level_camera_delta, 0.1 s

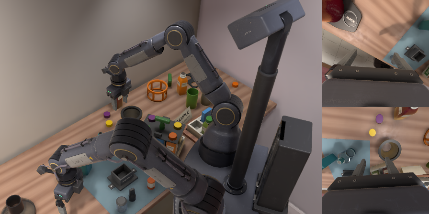R -144 1148 1237, 1 100 0, 62 0 79, 58. L -267 1130 719, 0 100 0, 31 0 95, 110. Base. Camera 2092, 2 68 73, 100 -4 0

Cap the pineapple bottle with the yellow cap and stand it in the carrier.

R459537526501490501500 L500500500 B500500500
